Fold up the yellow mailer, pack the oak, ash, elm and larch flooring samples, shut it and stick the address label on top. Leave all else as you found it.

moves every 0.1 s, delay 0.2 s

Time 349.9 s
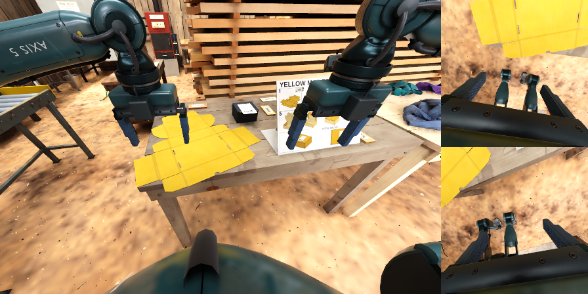C541 R552553312500600500600500509110e617510277 L464556319501600500600499510110e397517287

hold
B504498505
B515493518
B530487536
B543481551
B550479559
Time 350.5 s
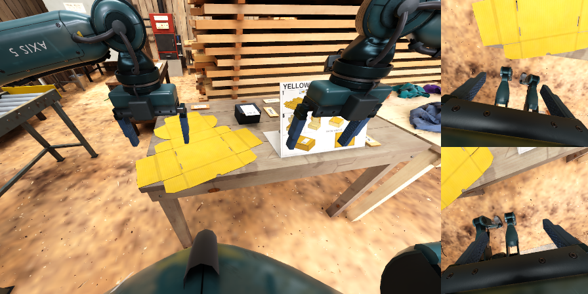C541 R552553312500600500600500509110e617510277 L464556319501600501600499510110e397517288

B551478560
B546481554
B535485542
B521491526
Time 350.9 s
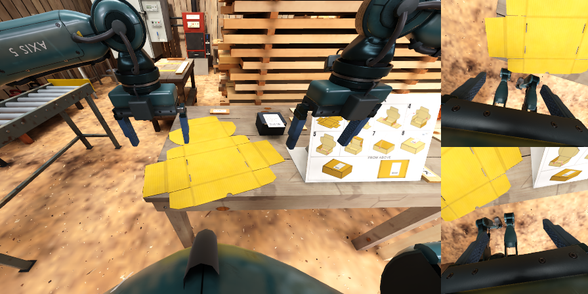C541 R552553312500600500600500509110e617510276 L464556319501600500600499510110e397517287

hold
hold
hold
hold
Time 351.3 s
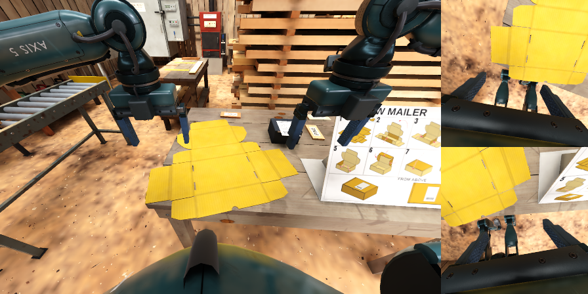C541 R552553312500600500600500509110e617510277 L464556319501600500600499510110e397517287

hold
hold
hold
R499511519500499500460 L494511511500499500460
R498522538500498500460 L489521522500498500460
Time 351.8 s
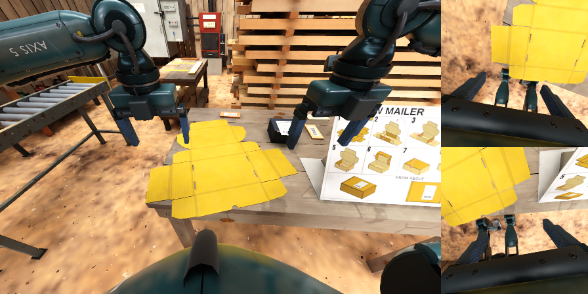C541 R552553312500600500600500509110e617510277 L464556319501600500600499510110e397517287

R497528548500497500460 L486527528500497500460
R497527547500497500460e484504523 L486526527500497500460
R497527546500498500460e482503523 L486526525500497500460
R497527546501498500460e481506524 L486526526500498500460
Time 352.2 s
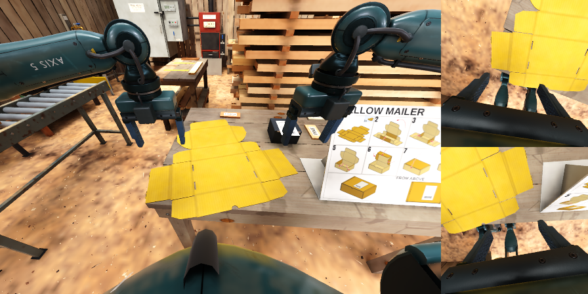C541 R551562327500600500599500512083e612512286 L459565328501600500599499513088e396523288

R497527547501497501460e480509525 L487526527500498500460
R497527547501497501460e478510525 L487525526501498501460
R497527547501497500460 L487525526501497501460
R497527547501497500460 L487526526500497500460
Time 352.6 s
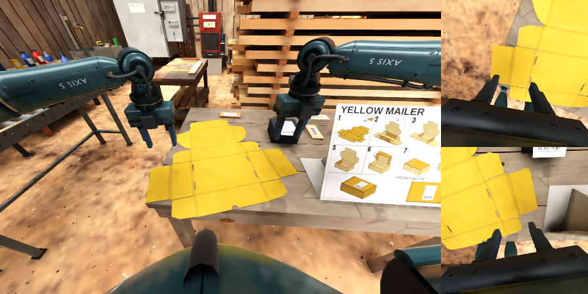C541 R550575349500600499599500516042e603515296 L453577340500600500599500517047e396528290

R497527548501498500467 L487526527500497500462
R497528547501498500500 L487526526
R497529546501497501500 L488528523501498500500
R497531542501497501500 L490531518501498500500
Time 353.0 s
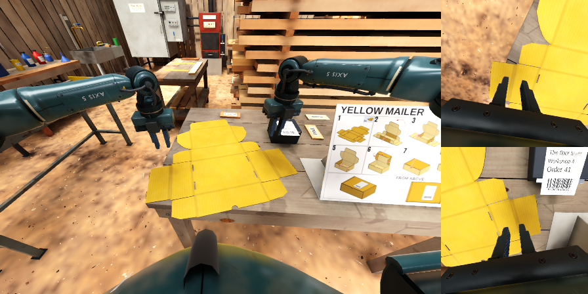C541 R549585366501600499598500519011e590523307 L448587350500600499598500521016e399534293

R498539529 L494535511
R499544515 L499534504
R500530505 L500522500
R500511502 L500508500
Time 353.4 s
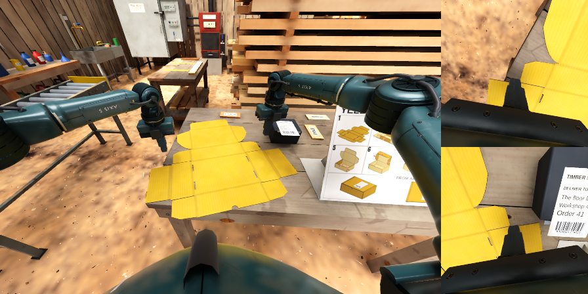C541 R548602381500600499597500523000e578534313 L444602357500600500597500523000e402541295

hold
hold
R499512499 L502511501
R498523498 L502521502
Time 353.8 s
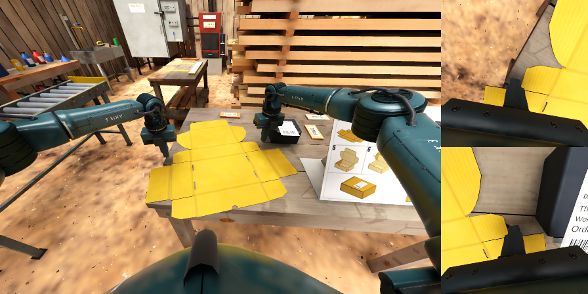C541 R548605381500600500597500523000e578536314 L444604357500600500597500523000e402542295

R498523498 L502521501
R498514500 L502512501
R497506499 L504505500
R495504498 L506504501
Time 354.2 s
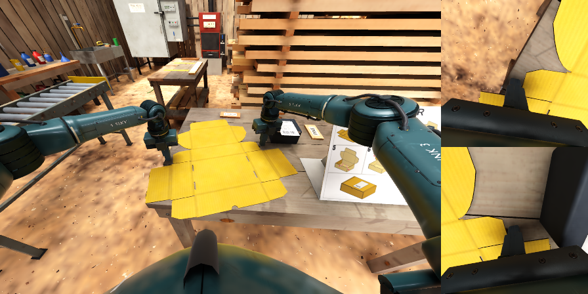C541 R547613381500600500597500523000e577539314 L445611357500600500597500523000e403545295

R491504498 L509504501
R489504497e494498501 L510504502
R491502498 L508502501
R494498499 L506499501
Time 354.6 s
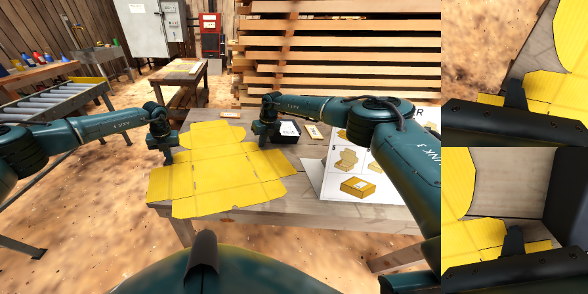C541 R546613381501600501597499523000e576539315 L447611358499600500597500523000e405545297

R495492499 L505492501
R494485499 L506485501
R492481498 L508481501
R490481497 L510481501
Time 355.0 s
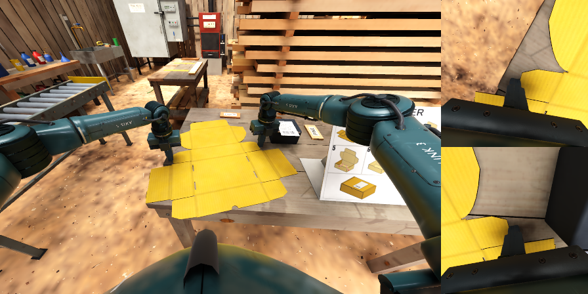C541 R545610380501600501597499522000e576537314 L447609358499600500597501523000e405544297

R490485497 L511485502
R492492498 L509491501
R501503500499499501500 L500502499
R509512502 L491511497
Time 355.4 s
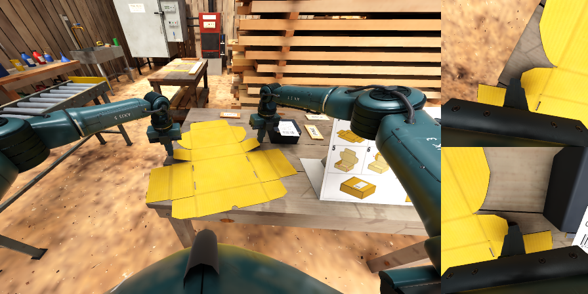C541 R543604380501600501597499522000e576534314 L449603359499600500597501523000e406541297

R511519503 L488519497
R509520502 L491520498
R504516501 L496516498
R501509500 L499508500
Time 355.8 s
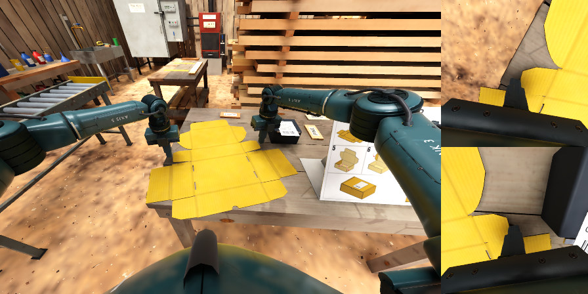C541 R547611380500600500597500523000e577538314 L446609357500600500597500523000e403544296

L500503500
hold
L500500500
hold
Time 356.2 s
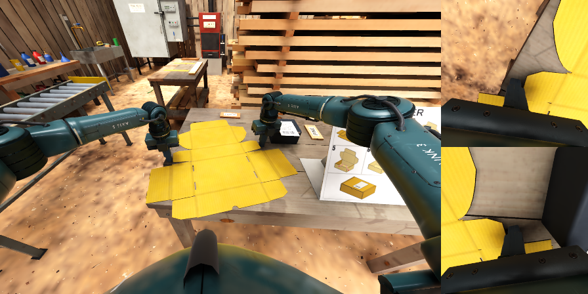C541 R547613380500600500597500523000e577539314 L445611357500600500597500523000e403545295

L501500500
R496500499 L506500501
R492500498 L511499502
R492494498 L509494502
R494487499 L506487502
R492483499 L508483502
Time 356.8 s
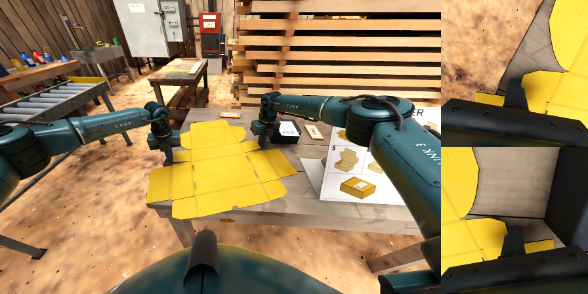C541 R545612380501600500597499523000e576538314 L448611358499600500597501523000e405545297

R491483498 L509482502
R488483497 L512482502500500499500e506489504
R486483497 L514482503e509487504
R482484496 L518484504e513490506
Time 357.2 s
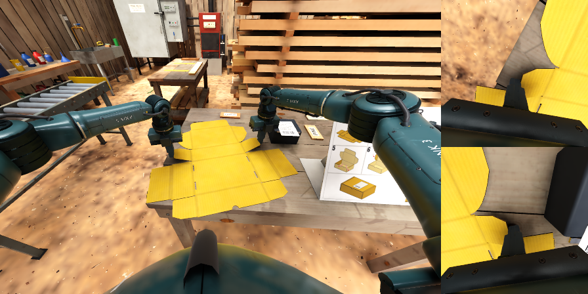C541 R542605379501600500597499523000e576535314 L451603359500600500597500523000e407541298

R479485495e492488501 L521485505e517494506
R475488494 L524488506
R474491494 L526492506
R474497493499500502500 L526497506501500498500
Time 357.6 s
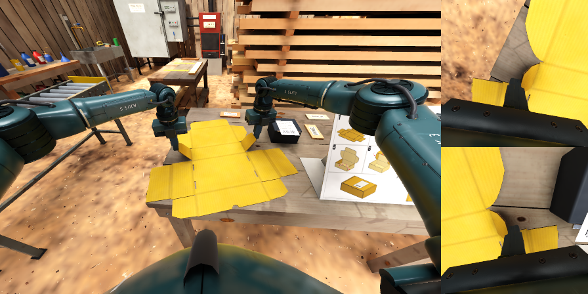C541 R536599378500600500597500523000e573530314 L457597360500600500597500523000e413538300

R475502494499500504500 L525502506501500496500
R476509494499500506500 L523509506501500495500
R478514495498500507500 L522514505502500493500
R482518496498500507500 L519518504502500493500
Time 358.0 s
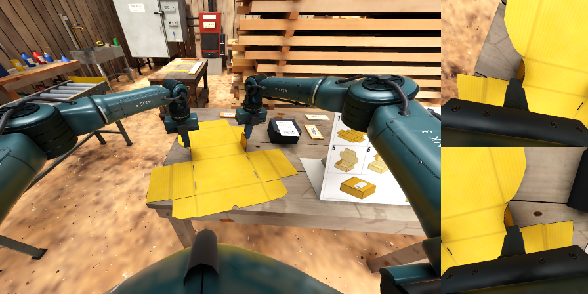C541 R524599375495600499597505523000e570531315 L469597363505600501597495523000e420539303

R486520497499500506500 L514520503502500493500
R491520498499500504500 L509520502
R495518499 L505518502
R497515500 L503515501
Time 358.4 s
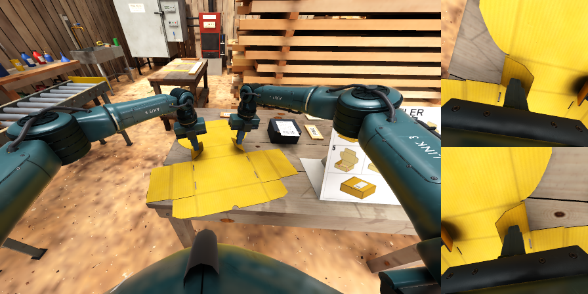C541 R518606373487599497597513523000e568537316 L475604364513599503596486523000e422545303

R499512500 L501512501
hold
R501498500 L499498500
R506479502500500500500 L494479499
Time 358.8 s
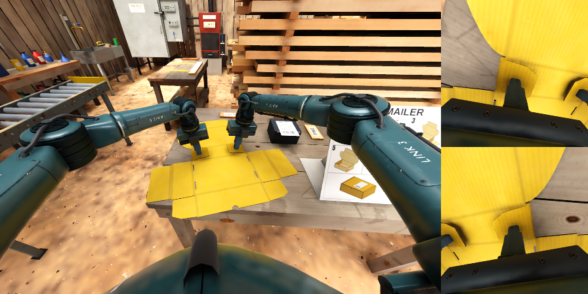C541 R517611373487599497596514523000e567539316 L476609365513599504596486523000e423547304

R513459503 L487459497
R523451504501500497500 L478451494499500503500
R530457502501500495500e514472494 L472457489498500505500
R535472490501500495500 L473472476498500505500
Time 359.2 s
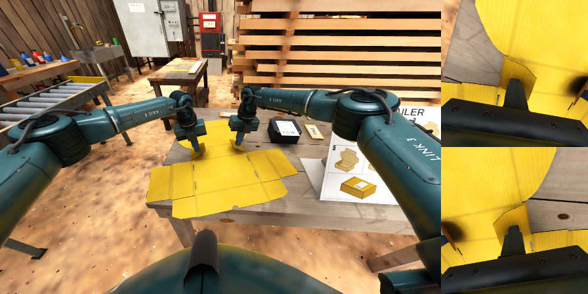C541 R520600374487599497596513523000e571532315 L473598364513599504596487523000e418540302

R537485474501500495500 L478485460499500504500
R535497462501500496500 L486497450499500503500
R531503456 L492503446499500502500e467495481
R530506454500500498500 L494506445499500502500
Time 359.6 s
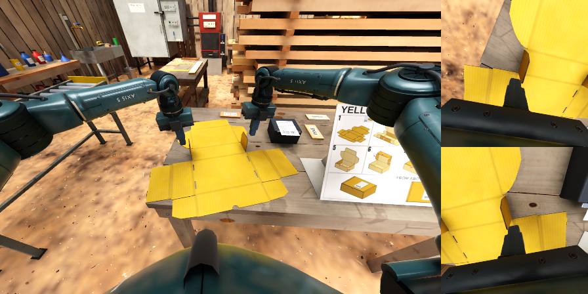C541 R535589368494600499597506523000e587523308 L462587352506600502597494523000e404534296

R530506454500500498500 L494506444499500502500
R530506454500500498500 L494507444498500502500
R529506454500500498500e536501468 L494507445
R529507455499500498500e533503467 L494507445498500502500
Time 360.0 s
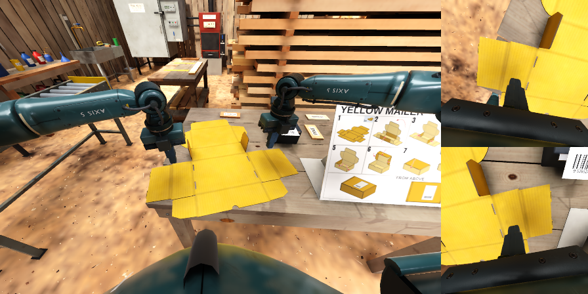C541 R548591349497600500597503523000e606523296 L460590329503600502597497523000e392534288

R528511457499500498500e529507468 L495511448
R520527470500500498500 L497526464499500501500
R511539484 L498539480
R503530495 L499530492
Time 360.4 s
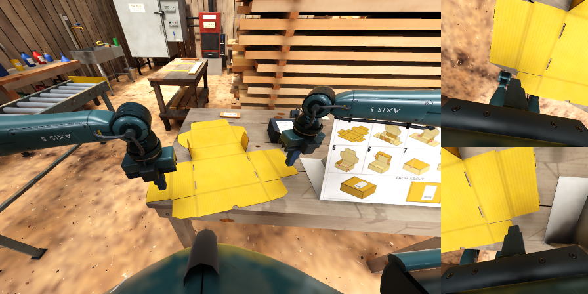C541 R560596330499600500597501523000e618526284 L457594307500600501597499523000e385536282

R501512499 L500512498
L501501500
hold
R500502500 L500502500
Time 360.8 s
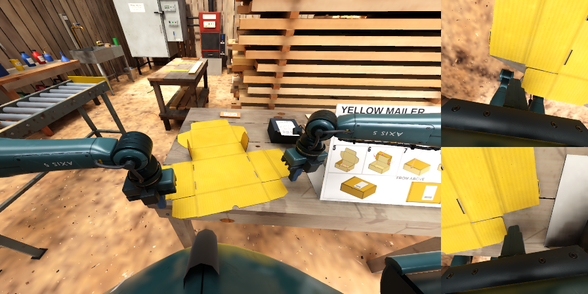C541 R561605328500600500597500523000e619529284 L457604304500600500597500523000e385540281

R498512496 L502512499
R496521493500501500500 L504522499500501500500e506509505
R496520494 L504521499e506508505
R497513498 L502513500e504504503
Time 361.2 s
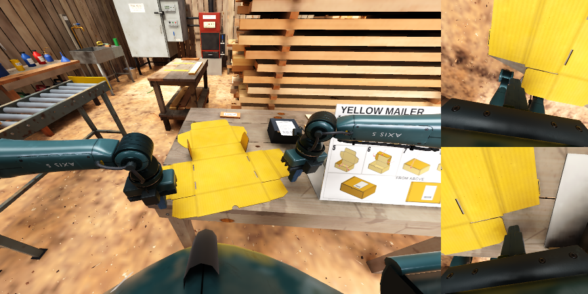C541 R561610326500600500597500522000e618530285 L458609304500600500597500523000e386542282

R497506499 L503506501
R495504499 L505502501
R492504498 L506500502
R490503498 L506499502
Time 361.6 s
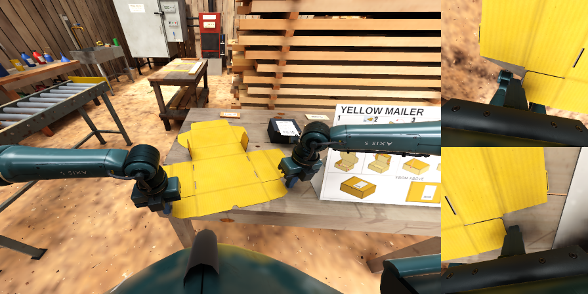C541 R560613326501600501598499522000e617531286 L459612304500600500597500522000e388543284

R491501498 L504498502
R494498498 L502495501
R494492498 L503489501
R494485498 L505484501
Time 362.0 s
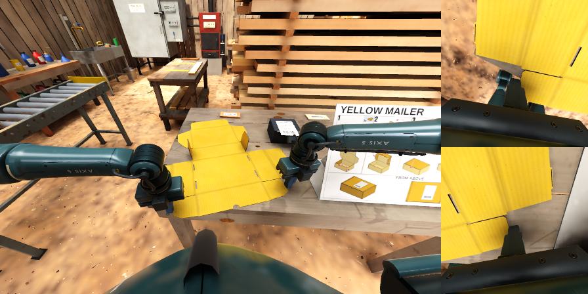C541 R558612325501600501598498522000e617530287 L460611304499600500597501523000e389543285

R492481498 L508481502
R491481498e498490500 L509481502
R490485498 L509485502
R493491499 L506492501
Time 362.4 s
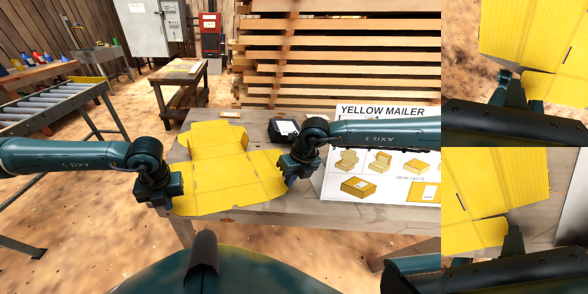C541 R557607325501600501598499522000e617528286 L461605305499600500597501523000e390539286

R501502501 L498503499
R510512503 L490512498
R512519504 L488519498
R509521504 L490520499
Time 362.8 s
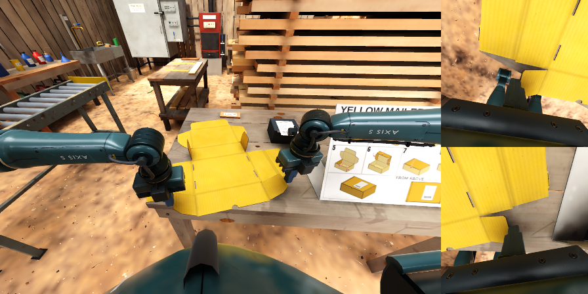C541 R557605325501600500598499522000e617528286 L462603305500600500597500523000e389540285

R504516502 L495516500
R500509501 L499509501
R499502500500500500500
hold
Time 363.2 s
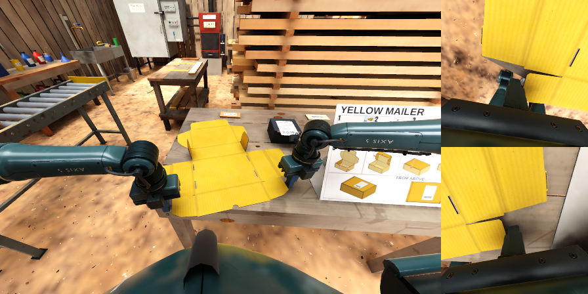C541 R560612326500600500597500522000e617531286 L458611304500600500597500522000e387543283

R500500500
hold
R499500501 L501500500
R494499502 L505498503
R490497502 L509496506
R490492501500499500500 L509491506
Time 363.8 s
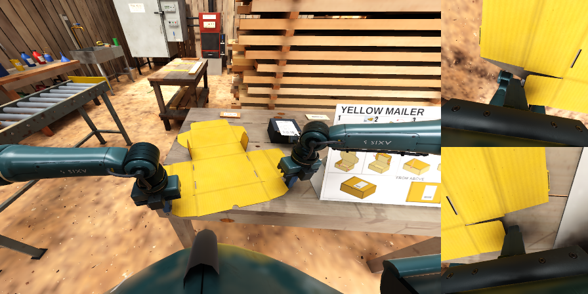C541 R559612327500600500598500522000e617531287 L459611305500600500597500522000e388543284

R492487500 L507487503
R492484498 L508485502
R490483498 L509485502500500499500
R488483497 L512484503
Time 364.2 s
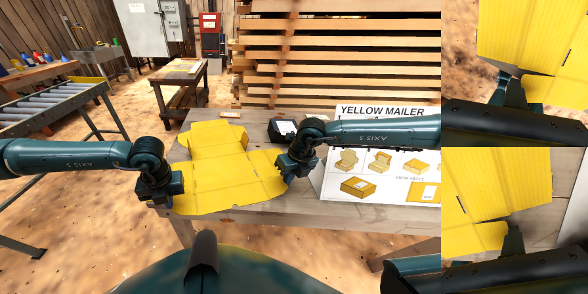C541 R556609327501600500597499523000e616529288 L461607306499600500597501523000e390541286

R486484496e494490504 L514485503
R483485496 L517486504
R480487495 L519487505
R476490494 L523490506e520491514
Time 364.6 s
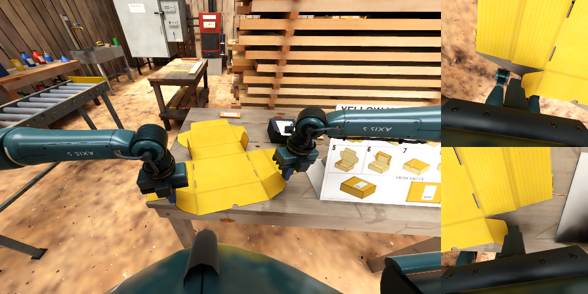C541 R552601326500600500597499523000e613525289 L466600307500600500597500523000e394538289

R475492494 L525493506
R474496494499500502500 L525497506501500498500
R475502494499500504500 L524502506501500496500
R477508494498500506500 L523508506501500494500
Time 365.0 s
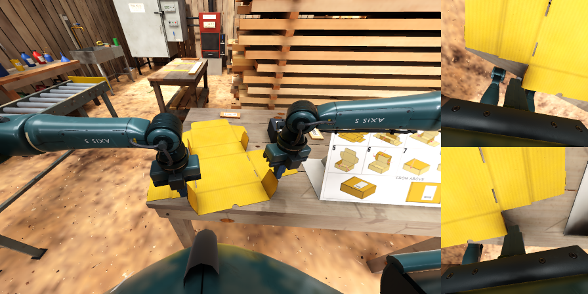C541 R541597323499600500597501523000e608522295 L477596310501600500597499523000e402536295

R478513495498500507500 L522514505502500493500
R482518496498500507500 L519518504502500493500
R486521497499500507500 L514520503502500493500
R491520498 L509520502
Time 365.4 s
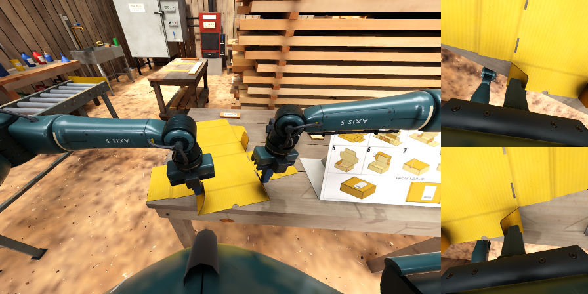C541 R532602321490599497597510523000e605526298 L486601312510599502597490523000e406540297

R495518499e495505505 L505519501
R497515499 L503515500
R498511500 L501511500
hold
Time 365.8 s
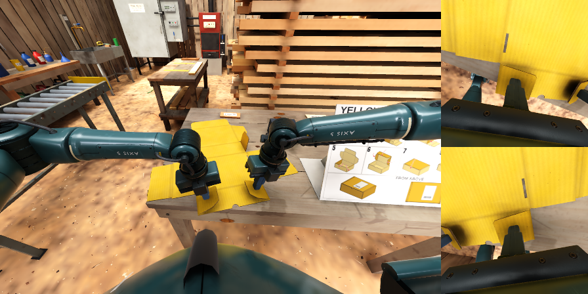C541 R529610320487599497596514523000e603529300 L489608313514599504596486523000e407545298

R501498501 L499497500
R505484501 L495478499
R509467502 L490457498
R513459503 L485446497499500504500
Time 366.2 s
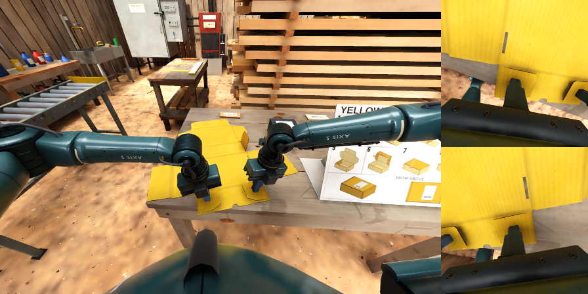C541 R529610320487599497596514523000e604528299 L489608312513599503596486523000e407544297

R517461504 L484450499498500507540
R522464505e517488480 L495470512498500507540
R523468505499501500540e515490481 L508490526499500505540
R516481504498507500540 L515502534499500504540
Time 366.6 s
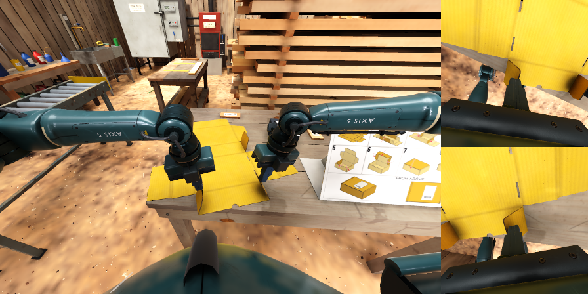C541 R535594322487599497596514523000e611523292 L483588312508600502597492523008e405533297

R506493502497514500540 L516503535499500504540
R500499501497518500540 L516506533500500503540e530499511
R500500500497518500540 L517509531500500503540e531501510
R500500500496518500540 L519513529500500502540e531506509
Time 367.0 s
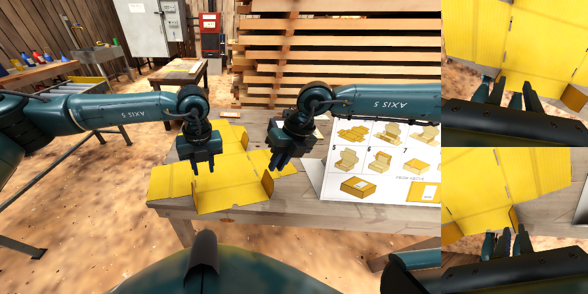C541 R540586323486599496599515509025e613522289 L489587326502600500597498523044e418533302

R500500500496518500540 L520517527500500500540e528509507
R500500501496518500540 L519521525501500499540
R500499500496518500540 L518523523501500500534
R500499500497519500540 L514524516
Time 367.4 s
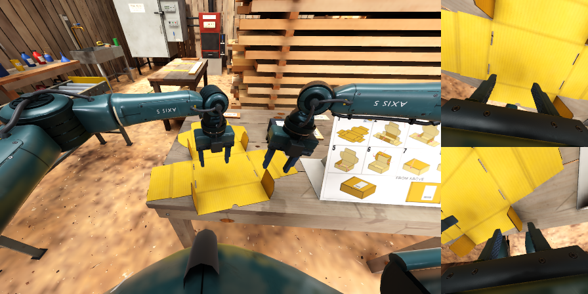C541 R540587323485599495597514478066e613521289 L498595339500600499597500523085e430536305

R500499500497518500535 L509526509
R500500501496518500500 L504527504
R500500501496518500500 L501525501
R500500500497518500500e500496498 L500516500
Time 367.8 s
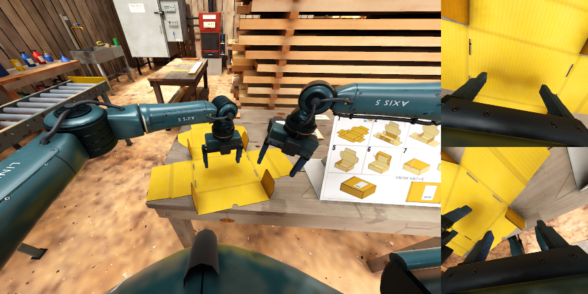C541 R540586324483598494589512456097e613521288 L502604343500600500597500523110e437542306

R500499500497518500500
R500499500496518500500
R500499501496518500500
R500499501497518500500
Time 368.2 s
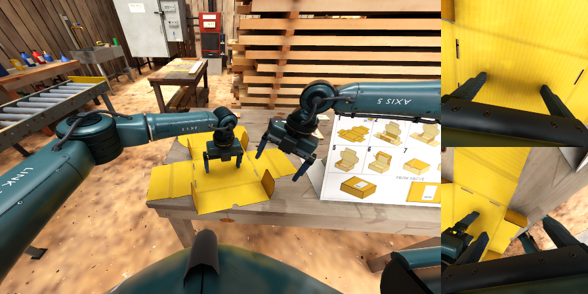C541 R541586324482598494571509430110e614520288 L502609344500600500597500523110e437544306

R500499500497518500500
R500500500497518500500
R499500501496518500500
R499500501496518500500e500496499 L500503500
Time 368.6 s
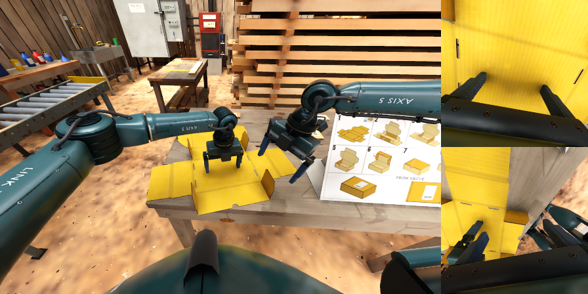C541 R541586324480598494553506415110e614520287 L502609344500600500597500523110e437544306

R499501500497517500500 L500506500
R495509497498514500500 L500507500500500501500
R491516495498510500500 L500508500
R493513497498505500500 L500511500
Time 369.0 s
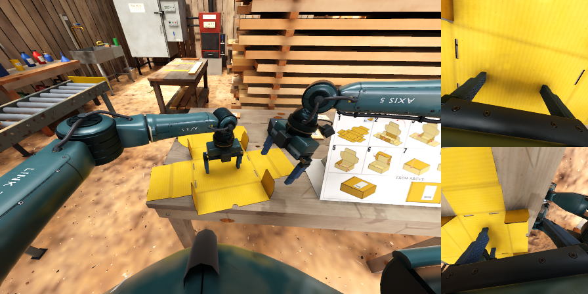C541 R540586324479598495530502404110e614519287 L502611344500600500597500523109e437545306

R497505500 L499513500499500502500
L499514500
hold
hold
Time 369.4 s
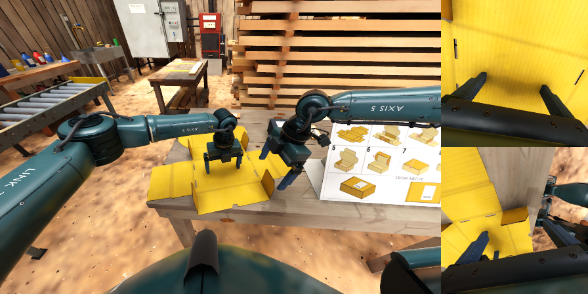C541 R538590323479598495523500403110e613520289 L502611344500600500597500523109e438545306

hold
R501501502
R501501503
R501502503500501500500
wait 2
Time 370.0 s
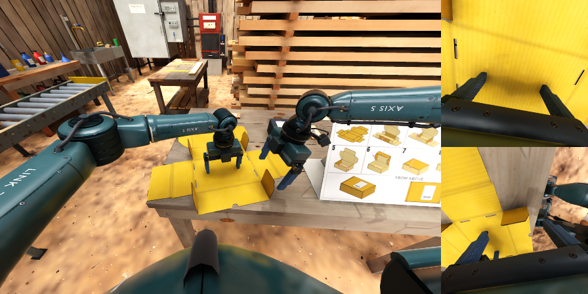C541 R538590323478598495523500403110e613520289 L502611344500600500597500523109e438545306

hold
R501513504 L499515500
R501526506 L498516499
R501532508e496508508 L498517499499500503500
R501529508e495507508 L497518498
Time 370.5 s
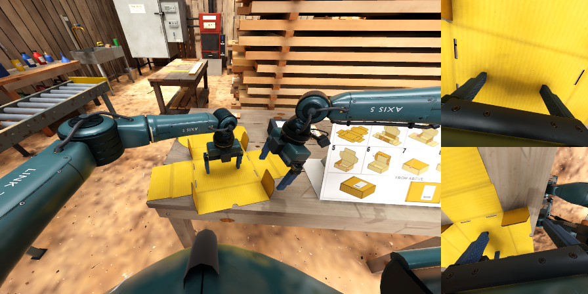C541 R538594324479598495522500403110e612522291 L502611344500600500597500523109e438545307

R500518509
R499507509500501500500
R498498509
R499494509500501500500
